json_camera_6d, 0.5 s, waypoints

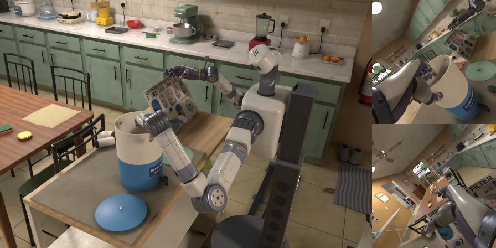R -73 -267 1768, -81 38 -44, -58 -53 62, 96, tips 15 -12 123, 21 106 124, 4 106 125, -13 107 122, -28 104 102. L -145 31 1280, -17 60 78, 29 79 -55, 50, tips 15 -14 125, 21 -79 125, 4 -79 125, -13 -80 121, -27 -82 110. Base. Camera 1776, 3 -87 -49
{"right": {"position": [-0.073, -0.267, 1.768], "rotation": [0.001, -0.759, -0.652, -0.582, -0.530, 0.617], "gripper": 0.096, "thumb": [0.015, -0.012, 0.123], "index": [0.021, 0.106, 0.124], "middle": [0.004, 0.106, 0.125], "ring": [-0.013, 0.107, 0.122], "little": [-0.028, 0.104, 0.102]}, "left": {"position": [-0.145, 0.031, 1.280], "rotation": [0.941, -0.139, 0.308, 0.294, 0.785, -0.545], "gripper": 0.050, "thumb": [0.015, -0.014, 0.125], "index": [0.021, -0.079, 0.125], "middle": [0.004, -0.079, 0.125], "ring": [-0.013, -0.080, 0.121], "little": [-0.027, -0.082, 0.110]}, "base": [0.000, 0.000, 0.000]}

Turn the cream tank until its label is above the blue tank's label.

{"right": {"position": [-0.070, -0.375, 1.707], "rotation": [0.000, -0.758, -0.652, -0.582, -0.530, 0.617], "gripper": 0.096, "thumb": [0.015, -0.012, 0.123], "index": [0.021, 0.106, 0.124], "middle": [0.004, 0.106, 0.125], "ring": [-0.013, 0.107, 0.122], "little": [-0.028, 0.104, 0.102]}, "left": {"position": [-0.143, -0.078, 1.219], "rotation": [0.941, -0.140, 0.307, 0.295, 0.785, -0.545], "gripper": 0.050, "thumb": [0.015, -0.014, 0.125], "index": [0.021, -0.079, 0.125], "middle": [0.004, -0.079, 0.125], "ring": [-0.013, -0.080, 0.122], "little": [-0.027, -0.082, 0.110]}, "base": [0.000, 0.000, 0.000]}
